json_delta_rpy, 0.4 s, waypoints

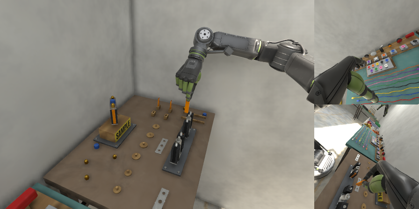R 357 -466 223, 2 5 -100, 37 93 6, 0, tips 15 41 124, 16 55 125, 7 45 63, -10 42 56, -22 42 51. L 511 320 382, 0 0 -100, -100 0 0, 96, tips 15 12 123, 21 -106 124, 4 -106 125, -13 -107 122, -28 -104 102. Base. Camera 401 137 547, 11 -85 -52, -99 -14 3

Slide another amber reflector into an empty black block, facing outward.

{"right": {"position": {"x": -4.4, "y": 4.7, "z": -30.7}, "rotation": {"roll": 0.7, "pitch": 0.1, "yaw": 3.5}, "thumb": {"thumb_x": 1.1, "thumb_y": 9.4, "thumb_z": -3.1}, "index": {"index_x": 2.0, "index_y": -9.5, "index_z": -3.9}, "ring": {"ring_x": -0.5, "ring_y": -0.5, "ring_z": 0.6}, "little": {"little_x": 0.4, "little_y": 0.0, "little_z": -0.1}}, "left": {"position": {"x": 0.4, "y": -0.2, "z": -0.1}}, "base": {"forward": 0.0, "left": 0.1, "turn_left": 0.0}}
